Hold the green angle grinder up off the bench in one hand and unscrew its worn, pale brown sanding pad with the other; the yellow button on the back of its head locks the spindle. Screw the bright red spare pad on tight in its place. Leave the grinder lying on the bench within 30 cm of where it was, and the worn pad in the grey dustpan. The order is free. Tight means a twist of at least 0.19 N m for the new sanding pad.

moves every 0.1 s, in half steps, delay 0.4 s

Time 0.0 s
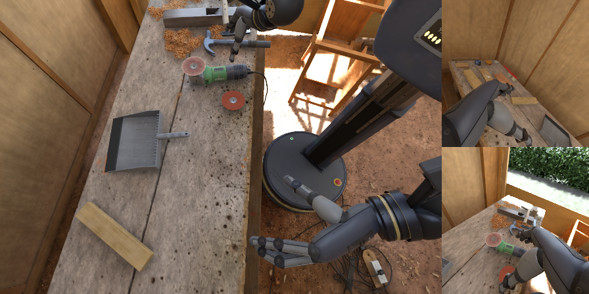C568 R503612380460592498494500600096t515488623i521606624m504606625r487607622l472604602e508521413 L518590260428552546552498585096t515512623i521394624m504394625r487393622l472396602e635572218

hold
R500504500 L500504500
R500514500e500514500 L500514500e500514500
R500528500e502528501 L500528500e500528500
R500540500e502540501 L500540500e500540500
R500548500e497546498 L500548500e502548501
R500550500e495546494 L500552500e502548501
R500546500e498542496 L500544500e502544501
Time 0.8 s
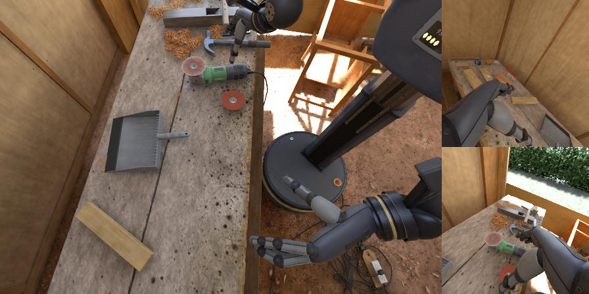C568 R503615380460592498494500600096t515488623i521606624m504606625r487607622l472604602e508524413 L518594260428552546552498585096t515512623i521394624m504394625r487393622l472396602e635576218

R500540500e500540500 L500540500e500542500
R502538501e500540500 L500538500e500540500
R502536501e502538501 L500536500e500536500
R500536500e502538501 L502536501e500536500
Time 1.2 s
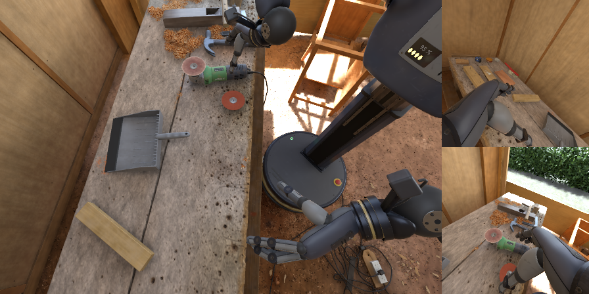C568 R503626380460592498494500600096t515488623i521606624m504606625r487607622l472604602e507534412 L518604260428552546552498585096t515512623i521394624m504394625r487393622l472396602e635586219

R501536498e502538501 L502538501e500538500
R501540498e500540500 L500540500e500540500
R500542500e500542500 L500540500e500542500
R500540500e502540501 L500540500e500540500
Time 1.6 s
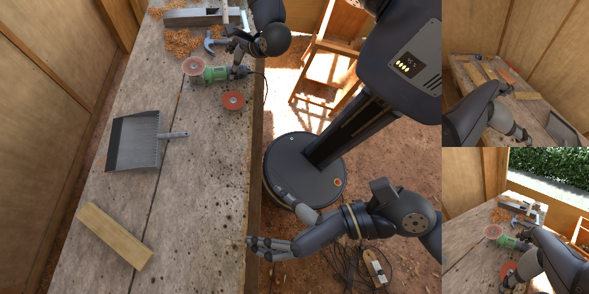C568 R503633381460592498494500600096t515488623i521606624m504606625r487607622l472604602e507540412 L518612260428552546552498585096t515512623i521394624m504394625r487393622l472396602e635592219

R500534500e504538505 L500534500e498536499
R500522500e506530509 L500522500e498526499
hold
hold
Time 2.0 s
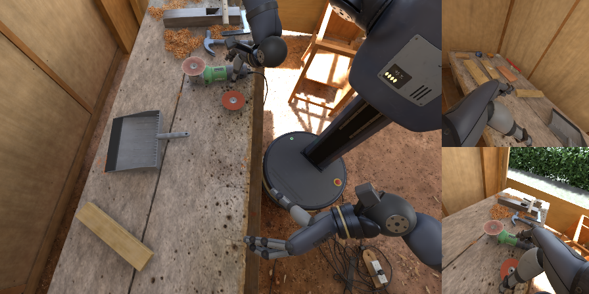C568 R503642380460592498494500600096t515488623i521606624m504606625r487607622l472604602e507549412 L518620260428552546552498585096t515512623i521394624m504394625r487393622l472396602e635601219

hold
hold
hold
hold
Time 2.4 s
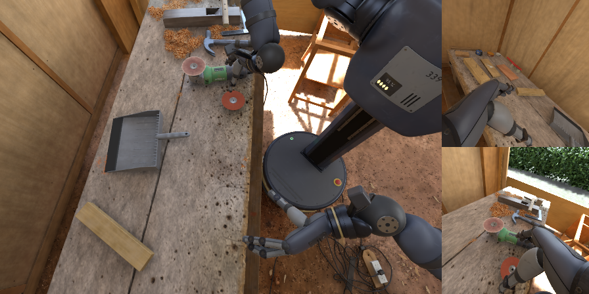C568 R503646380460592498494500600096t515488623i521606624m504606625r487607622l472604602e508555414 L518624260428552546552498585096t515512623i521394624m504394625r487393622l472396602e634606218

Lt500504499i500495498m500498499
Lt498512494i500491495m500491495r500495497l500498498
Lt501519489i500480487m500483489r500487492l499491494
Lt502519486i500480485m500481487r500483489l499487490
Lt500513489m500488491r500483487l497481483
Lt500507493i500493492m500491492l498486486
